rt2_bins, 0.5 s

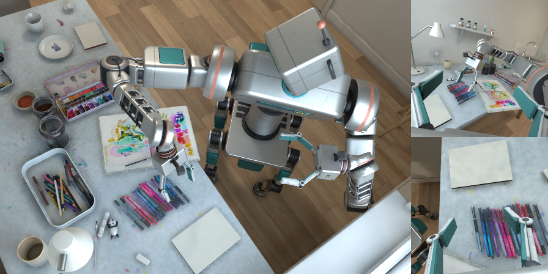R 582 -312 114, 23 34 -91, 82 -58 0, 104. L 487 -19 320, 12 -99 -7, -99 -12 -1, 144. Camera 1059 -284 1318, -50 2 -86, -19 97 13

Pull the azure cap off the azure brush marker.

0 129 128 126 129 126 128 169 128 128 128 128 128 128 0
